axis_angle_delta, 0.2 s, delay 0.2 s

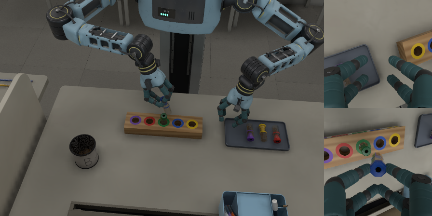R 423 2 176, 14 35 -93, -1 93 35, 18, tips 19 -17 129, 19 17 131, -19 4 126, -19 -5 126. L 402 248 116, 15 -20 -97, -22 -96 17, 32, tips 18 24 131, 19 -24 131, -19 -24 131, -19 24 131. Base. Camera 1200 158 1052, -64 -13 -75, -20 98 0

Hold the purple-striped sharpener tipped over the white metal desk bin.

right position: -1.1 3.5 -3.7; rotation: -0.32 -0.02 0.95 7.3; gripper: 0.3; thumb: 0.0 3.3 -1.9; index: -0.1 -4.9 -4.2; middle: 0.0 -3.4 -2.9; ring: 0.0 3.4 -2.9
left position: -3.6 8.4 -2.4; rotation: 0.42 0.47 0.78 20.1; gripper: 3.3; thumb: 0.0 0.0 0.0; index: 0.0 0.0 0.0; middle: 0.0 0.0 0.0; ring: 0.0 0.0 0.0
base: 0.0 0.0 0.0
